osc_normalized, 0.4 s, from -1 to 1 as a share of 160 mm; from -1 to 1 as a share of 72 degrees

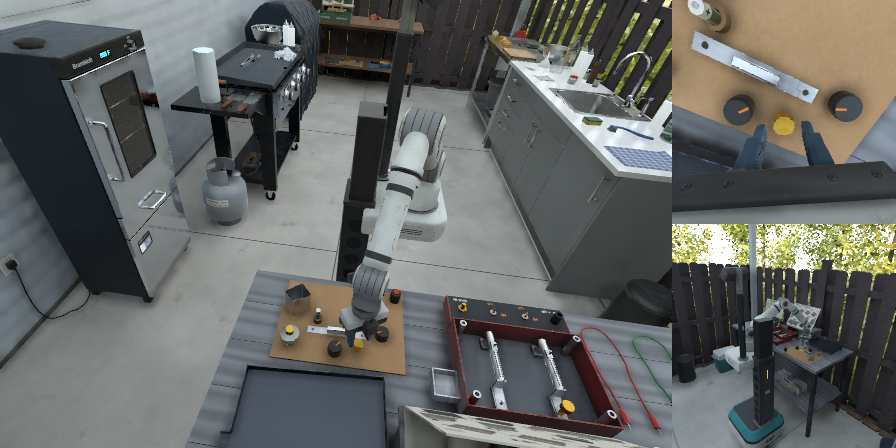R -104 -576 913, 0 0 -100, 86 52 0, 40. Base. Camera -154 -1118 1726, -5 77 -63, 99 12 7

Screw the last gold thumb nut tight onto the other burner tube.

[-0.001, -0.001, -0.134, 0.000, 0.000, 0.000, 0.27, 0.000, 0.000, 0.000]
